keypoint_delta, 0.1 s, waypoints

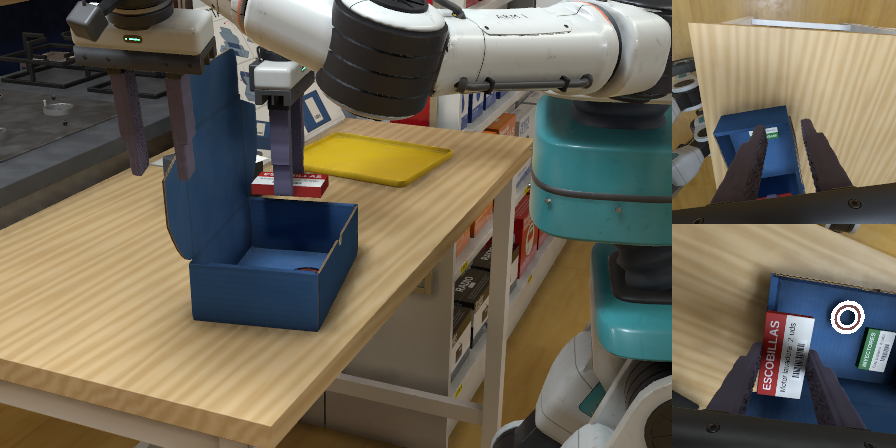R -66 418 1244, 1 100 1, -21 1 -98, 49. L -184 308 973, 2 97 25, -98 -4 22, 40. Base. Camera 533, 0 36 93, 100 1 0

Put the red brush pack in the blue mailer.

R493500483495500487500498510 L501499500500499501500499501 B500500500
